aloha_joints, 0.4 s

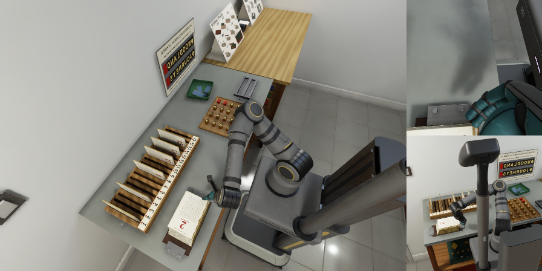R joints 23 60 96 129 103 -90 62, 329 219 94, 67 27 -69, -39 -66 -64, 22, tips 13 22 105, 17 57 105, 4 57 105. Torso joints 574. Base. Camera 206 451 887, 28 -52 -81, -90 -43 -4
[0.408, 1.046, 1.670, 2.251, 1.793, -1.575, 1.086, 0.27, 0.013, 0.022, 0.105, 0.017, 0.057, 0.105, 0.004, 0.057, 0.105, 0.574, 0.000, 0.000, 0.000]

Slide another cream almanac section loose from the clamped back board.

[0.166, 1.210, 1.536, 1.625, 1.843, -1.691, 0.391, 0.28, 0.013, 0.022, 0.105, 0.017, 0.057, 0.105, 0.004, 0.057, 0.106, 0.573, 0.000, 0.000, 0.000]
